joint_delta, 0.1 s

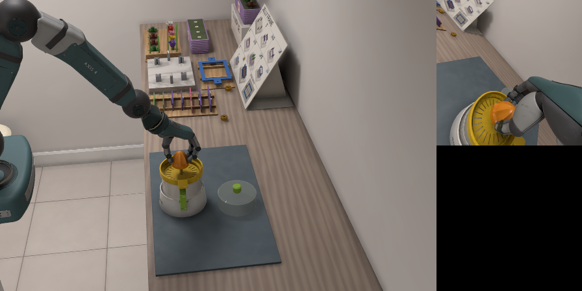R joints -5 21 123 0 0, 567 62 180, 0 0 -100, 100 9 0, 38, tips 14 17 125, 22 70 125, 4 70 126. Torso joints 722. Base. Camera 425 -1232 1126, 16 80 -57, 98 -20 -1

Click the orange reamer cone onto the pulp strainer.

R499504497498501485t502526494i499485496m500490496 B500500500
